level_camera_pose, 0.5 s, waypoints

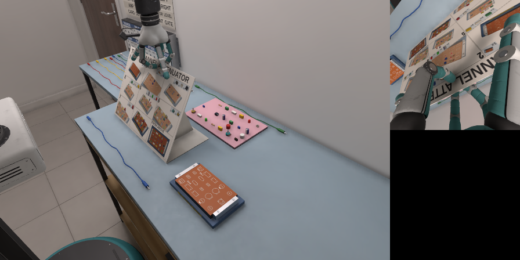R -158 362 848, 0 100 -1, 78 1 63, 9, tips 0 -12 132, 113 -36 129, 7 10 133, -7 10 133, -113 -36 129. Base. Camera 1403, -4 61 79, 100 7 0
R460590462500600499578501563009t500500500i500500500m500500500r500500500l500500500 B500500500

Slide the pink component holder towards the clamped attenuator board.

R460590463500600499578500563000t500505497i495501504m497494496r503494496l505501504
